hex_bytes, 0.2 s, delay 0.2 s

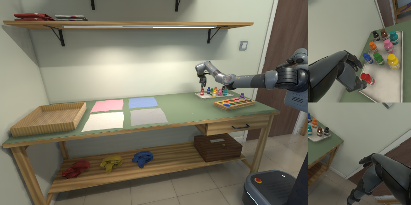R 1096 284 1331, 0 100 0, -17 0 98, 96, tips 17 -13 122, 29 106 123, 6 107 125, -18 107 121. L 473 391 1451, 1 100 1, -50 1 -86, 39, tips 17 -19 124, 26 -75 124, 6 -74 124, -13 -41 66. Base. Camera 489, -1 36 93, 100 2 0

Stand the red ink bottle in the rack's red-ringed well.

8008008008008008000008008008008008008008008008008008008007F9800864800800800966800800800800800800800800800800800800800800800
